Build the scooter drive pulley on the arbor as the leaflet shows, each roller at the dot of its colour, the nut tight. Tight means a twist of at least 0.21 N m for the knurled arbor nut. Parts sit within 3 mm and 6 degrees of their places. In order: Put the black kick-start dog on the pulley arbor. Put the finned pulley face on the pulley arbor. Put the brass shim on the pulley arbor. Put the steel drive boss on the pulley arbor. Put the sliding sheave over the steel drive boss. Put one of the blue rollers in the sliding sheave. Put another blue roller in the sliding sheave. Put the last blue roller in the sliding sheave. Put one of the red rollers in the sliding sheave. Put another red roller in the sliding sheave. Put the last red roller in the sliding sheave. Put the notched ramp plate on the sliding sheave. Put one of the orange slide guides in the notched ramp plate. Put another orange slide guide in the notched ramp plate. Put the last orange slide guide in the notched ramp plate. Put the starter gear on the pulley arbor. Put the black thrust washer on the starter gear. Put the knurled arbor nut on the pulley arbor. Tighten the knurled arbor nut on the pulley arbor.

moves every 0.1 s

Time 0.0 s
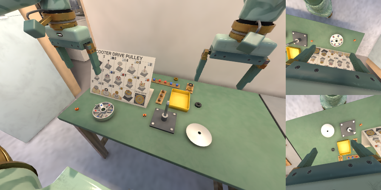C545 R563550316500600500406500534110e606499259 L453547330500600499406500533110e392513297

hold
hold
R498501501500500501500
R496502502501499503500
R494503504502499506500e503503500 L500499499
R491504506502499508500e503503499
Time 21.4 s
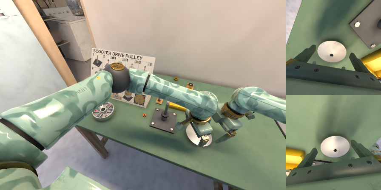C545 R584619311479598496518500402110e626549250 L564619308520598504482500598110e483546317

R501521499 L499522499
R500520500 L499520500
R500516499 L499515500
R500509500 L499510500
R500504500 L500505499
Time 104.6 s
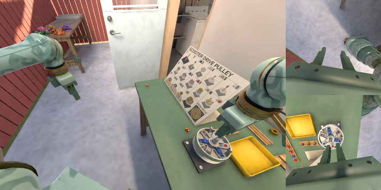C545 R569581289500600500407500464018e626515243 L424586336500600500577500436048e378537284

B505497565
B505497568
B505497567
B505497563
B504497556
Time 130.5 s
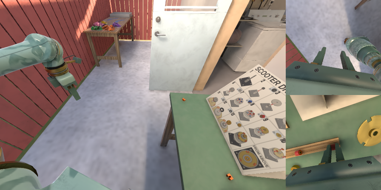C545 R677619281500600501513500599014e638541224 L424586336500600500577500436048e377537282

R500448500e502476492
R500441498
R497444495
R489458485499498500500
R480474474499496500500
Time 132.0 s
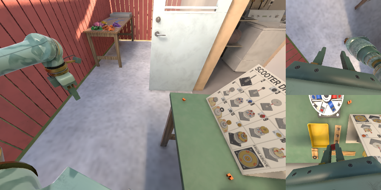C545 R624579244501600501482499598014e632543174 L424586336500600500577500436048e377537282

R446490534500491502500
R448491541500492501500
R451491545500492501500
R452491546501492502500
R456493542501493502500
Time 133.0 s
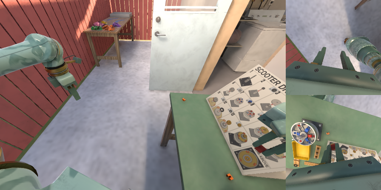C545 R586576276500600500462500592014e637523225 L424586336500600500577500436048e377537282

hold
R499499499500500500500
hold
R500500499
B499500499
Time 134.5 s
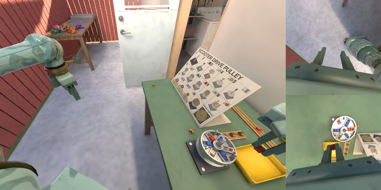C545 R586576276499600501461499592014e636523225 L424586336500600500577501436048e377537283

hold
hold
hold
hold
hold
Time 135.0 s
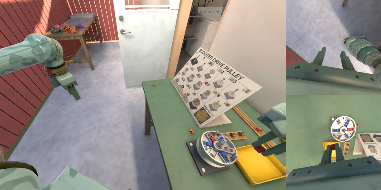C545 R586576276500600500461500592014e637523225 L424586336500600500577500436048e377537282

R490501503500494500500
R480503507500487500500
R469508512500480500500
R462515515500477500500
R470527511501482500500
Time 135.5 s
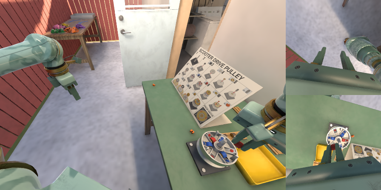C545 R574580281500600499438501578014e632523239 L424586336500600500577500436048e377537282

R484537505501490501500
R495535501
R499525500
R500513500
hold
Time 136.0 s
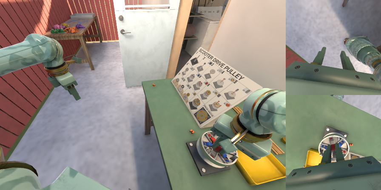C545 R570595282500600500431500573014e630533244 L424586336500600500577500436048e377537282

hold
R500500499
hold
hold
R501504497
R501509496
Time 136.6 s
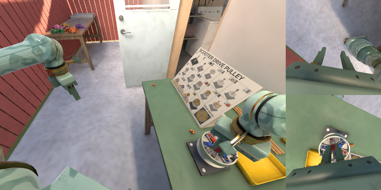C545 R570597282500600500431500573014e631533244 L424586336500600500577500436048e377537282

R501508496
R501505498
R500503499
R500503500
R500505500
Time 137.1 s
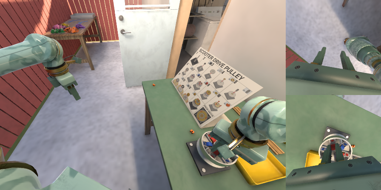C545 R570600281500600500431500573014e631536243 L424586336500600500577500436048e377537282

R500507499
R500507499
R500506500
hold
R500501500
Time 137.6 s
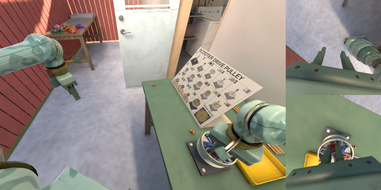C545 R570603281500600500431500573014e631538244 L424586336500600500577500436048e377537282

hold
R500500499
R500500499500500500510
R500500499500500500504
R500498500
R500490500
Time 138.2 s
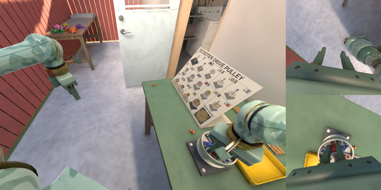C545 R570602281500600500431500573018e631538244 L424586336500600500577500436048e377537282

R500480499
R501467499500499500500
R504458499499496500511e500478495
R513465500497490500500
R523481500496482500500
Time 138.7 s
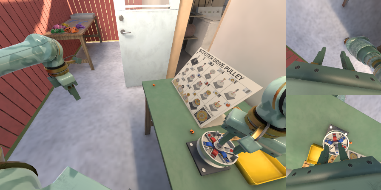C545 R574585281500600498424501565029e632529241 L424587336500600500577500436048e377537282

R537498501494470501500
R548511501491461501500
R553517502490458500500
R554518503491456499500
R554517507491456498500
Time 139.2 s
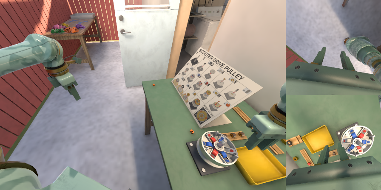C545 R600592283504598483400503494029e636536231 L424586336500600500577500436048e377537282

R552517511491456497500
R551517517492456495500
R549517522493456494500
R548517527493456492500e493527513
R546517532495456491500e492531512
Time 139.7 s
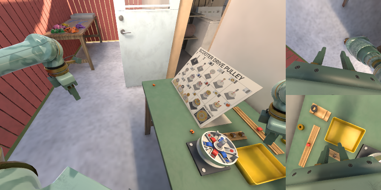C545 R627601294528594481438503422029e634546235 L424586336500600500577500436048e377537282

R544517536496456490500
R542516539497456489500
R539517538497459490500
R534518534498463491500
R521517523499475493500
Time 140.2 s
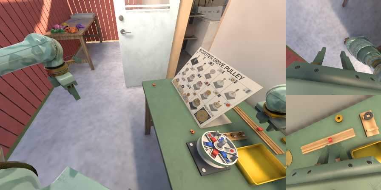C545 R648610313548588503507500400029e629560240 L424586336500600500577500436048e377537282

R510515512500487496500
R503509505
R500504502
hold
hold
hold
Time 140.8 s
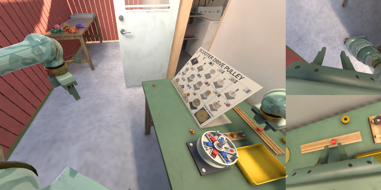C545 R649614315549587506514500401029e628562240 L424586336500600500577500436048e377537282

R503504500
R507508500501499500500
R510511501
R511513501
R508514500
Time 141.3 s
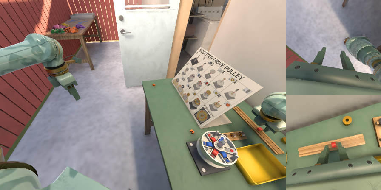C545 R653619316549587507514500401029e628564240 L424586336500600500577500436048e377537282

R504514500
R502510500
R501505500
hold
hold
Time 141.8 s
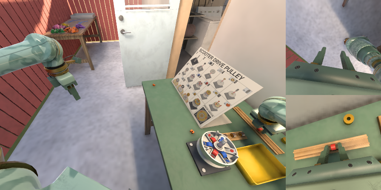C545 R655623316549587508514500401029e627565240 L424586336500600500577500436048e377537282

R499500499500500499471
hold
hold
hold
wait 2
R500490500
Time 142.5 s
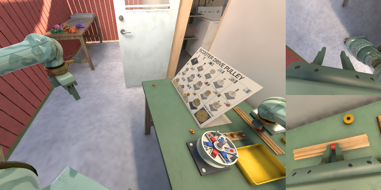C545 R654623316550586508514500401014e627566240 L424586336500600500577500436048e377537282

R497477499500500501500
R488461494500502503500
R476452488500504506500e511478491
R460456481500507509500
R447466475500510512500
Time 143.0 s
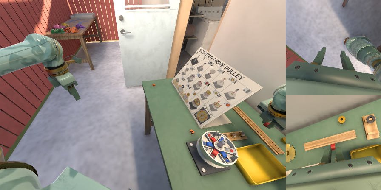C545 R644605311543590506509503400014e631557237 L424586336500600500577500436048e377537282

R440472473500511513500
R439475472500510514500
R438476472499510515500
R436475471499511515500
R437475472500511514500
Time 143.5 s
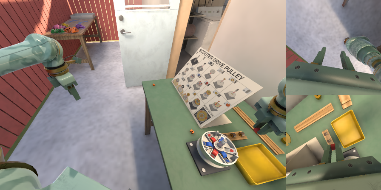C545 R610590296521598502488504401014e635547234 L424586336500600500577500436048e377537282

R439476473500511514500
R445481475499509514500
R454491479499507512500
R470511487500505507500
R485529494500503504500
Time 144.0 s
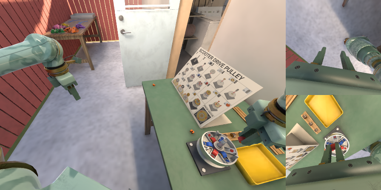C545 R585585285502600501473501404014e635541235 L424586336500600500577500436048e377537282

R494532498
R498524499
R499512499
R500504499
R500501500
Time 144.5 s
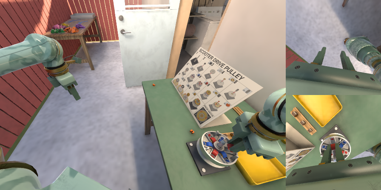C545 R583596284500600500472500404014e635548234 L424586336500600500577500436048e377537282

R500500500
hold
hold
R499505500
R499510500
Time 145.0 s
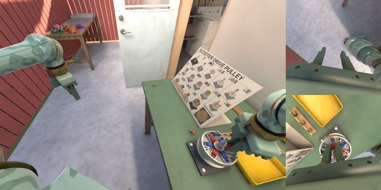C545 R583598284500600500472500404014e634549234 L424586336500600500577500436048e377537282

R499508500
R500505499
R500505499
R500507500
R500507500
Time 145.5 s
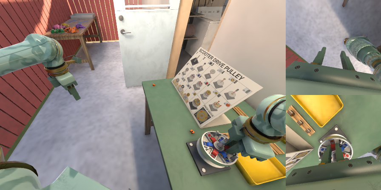C545 R583601284500600500472500404014e634551234 L424586336500600500577500436048e377537282

R500506500
R500503499
hold
hold
R500500500500500500510
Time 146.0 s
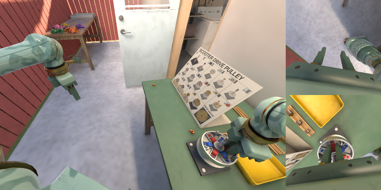C545 R583603284500600500472500404014e634552233 L424586336500600500577500436048e377537282

R500500500500500500504
hold
hold
R500498500
R500490499
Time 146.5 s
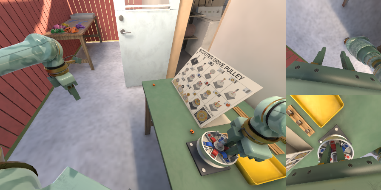C545 R583602284500600500472500404018e634552233 L424586336500600500577500436048e377537282

R500479499
R500464499
R500454499
R500460499
R500472499
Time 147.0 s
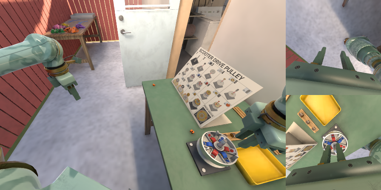C545 R583583284500600501472501404018e635541235 L424586336500600500577500436048e377537282

R500487499
R500496500
hold
hold
hold
B501501500
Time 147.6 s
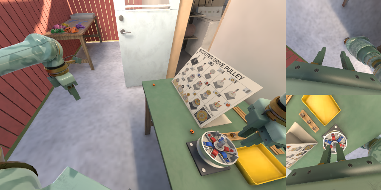C545 R583581284500600501472500404018e635538235 L424586336500600500577500436048e377537282

B504502501
B508504503
B512506504
B515507505
B517508506
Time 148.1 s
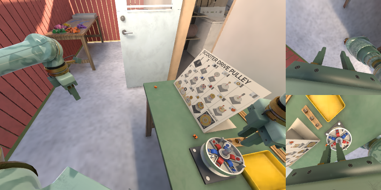C545 R583581284500600501472500404018e635538234 L424586336500600500577500436048e377537281

B520510507
B523511507
B524512508
B527513509
B528514509
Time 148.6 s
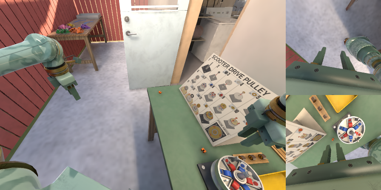C545 R583581284500600501472501404018e635539233 L424586336500600500577500436048e377537281

B529515510
B529514510
B530514510
B529515510
B529515510
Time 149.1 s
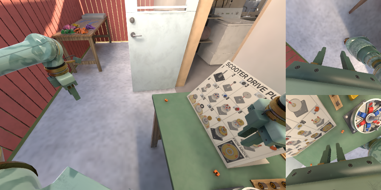C545 R583581284500600501472500404018e635538233 L424586336500600500577500436048e377537280

B528514509
B527513509
B525512508
B523511507
B520510507
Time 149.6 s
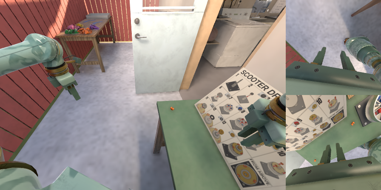C545 R583581284500600500472500404018e635538233 L424586336500600500577500436048e377537281

B518509506
B515508505
B512506504
B508504503
B505503502
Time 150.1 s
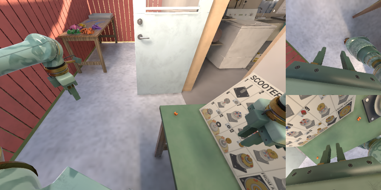C545 R583581284500600500472500404018e635538235 L424586336500600500577500436048e377537281

hold
hold
hold
R500495503500506500528
R499490509500515500500
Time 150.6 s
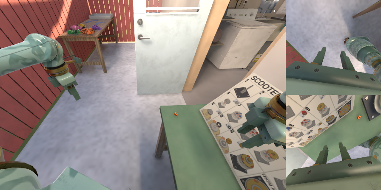C545 R583580286500600501465500406046e635538236 L424586336500600500577500436048e377537282

R498483516500527500500
R498476522500537501500
R498472526500542501500
R499471526499545501500
R503473524500546501500
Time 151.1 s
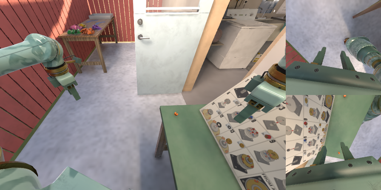C545 R582566298500600500410500455046e630524244 L424586336500600500577500436048e377537282

R508475522501545500500
R516478519501545499500
R523480515502546498500e495482498
R532484510502545498500e499486492
R540488507502545497500
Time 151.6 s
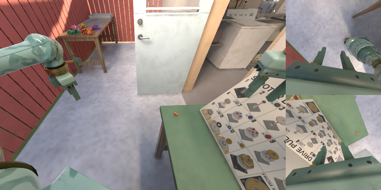C545 R595556307503600501408503540046e626511244 L424586336500600500577500436048e377537282

R548491503503545496500
R555494499503545496500
R560496496503545495500
R562497495503545495500
R562499495503545495500
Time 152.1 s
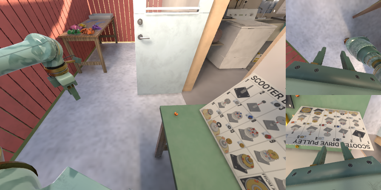C545 R626553306512599499472504596046e628507236 L424586336500600500577500436048e377537282

R561503494503544496500
R558511494504545499500
R553522495506544501500
R546536495509543505500
R538549496513540509500
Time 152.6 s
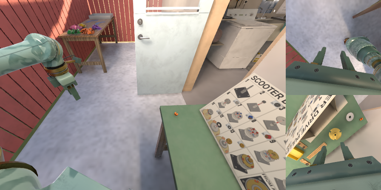C545 R655565304506600501554496584046e630512235 L424586336500600500577500436048e377537281

R528559497515535511500
R519563498517529512500
R513565499518525513500
R510566499518524513500
R509564499518523513500
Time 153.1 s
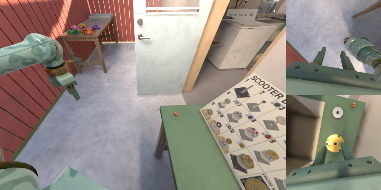C545 R664599303491595531590494543046e638531224 L424586336500600500577500436048e377537282

R509559499518521512500
R508544498514516509500
R505528498508510505500
R501514499504504502500
R499505500502501501500
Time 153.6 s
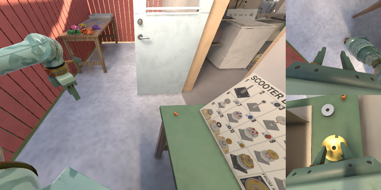C545 R667617303489587549598500522046e639542219 L424586336500600500577500436048e377537282

hold
hold
R499507500e499500503
R498514500e499503506
R498518500
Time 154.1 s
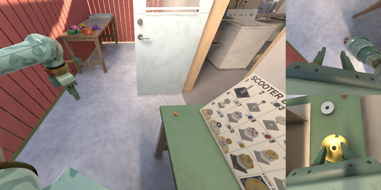C545 R667621303489587549598500522046e639543220 L424586336500600500577500436048e377537282

R499519499
R500514500
R499507500
R499503499
R500500499
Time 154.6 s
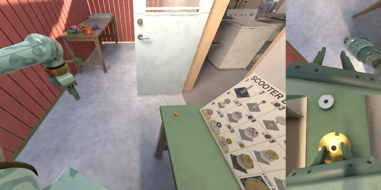C545 R667627303489587549598500522046e638546222 L424586336500600500577500436048e377537282

hold
R500499500500500500460
R500499500500500500460
R500499500500500500460
hold
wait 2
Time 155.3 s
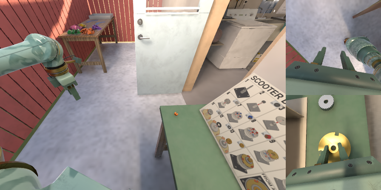C545 R667627303489587549598500522029e638546222 L424586336500600500577500436048e377537282

R500489500
R500478500500498499500
R499468500500490496500
R499461501499481493500
R499459503497470489500
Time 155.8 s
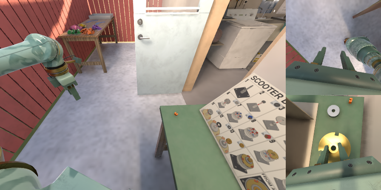C545 R667612304486588545591493541029e639541220 L424586336500600500577500436048e377537282

R498462504495462486500
R498463505495458485500e495484524
R498463505495457484500
R499462505495456484500
R499462505495456484500
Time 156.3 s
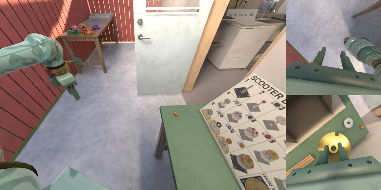C545 R666592306485596524529482594029e636533231 L424586336500600500577500436048e377537282

R500462505495456484500
R500462504495456484500
R497461505496456485500
R494458505497455486500
R489455504498455487500e494479504 Le501500500
